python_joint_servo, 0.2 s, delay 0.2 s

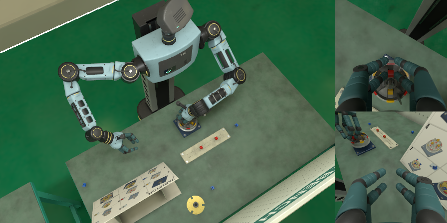R joints 64 123 -88 121 149 -50 0, 333 -387 139, 44 62 -65, 82 -58 0, 20, tips 19 -18 132, 19 18 131, -19 18 131, -19 -18 131. L joints 58 9 -69 100 83 -99 26, 308 -79 95, -36 -21 -91, -51 86 0, 10, tips 18 14 131, 19 -13 131, -19 -14 131, -19 13 131. Torso joints 683. Base. Camera 760 -418 1463, -35 19 -92, 52 85 -2
right.servo_j([1.121, 2.146, -1.541, 2.105, 2.598, -0.870, 0.004])
right.gripper.move(0.020)
right.move_thumb(0.019, -0.018, 0.132)
right.move_index(0.019, 0.018, 0.131)
right.move_middle(-0.019, 0.018, 0.131)
right.move_ring(-0.019, -0.018, 0.131)
left.servo_j([1.008, 0.159, -1.198, 1.741, 1.443, -1.721, 0.447])
left.gripper.move(0.010)
left.move_thumb(0.018, 0.014, 0.131)
left.move_index(0.019, -0.013, 0.131)
left.move_middle(-0.019, -0.014, 0.131)
left.move_ring(-0.019, 0.013, 0.131)
torso.move(0.683)
base.move(0.000, 0.000, 0.000)

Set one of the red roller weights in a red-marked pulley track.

left.servo_j([0.987, 0.156, -1.224, 1.722, 1.417, -1.697, 0.415])
left.gripper.move(0.011)
left.move_index(0.019, -0.014, 0.132)
left.move_middle(-0.019, -0.010, 0.130)
left.move_ring(-0.019, 0.010, 0.129)
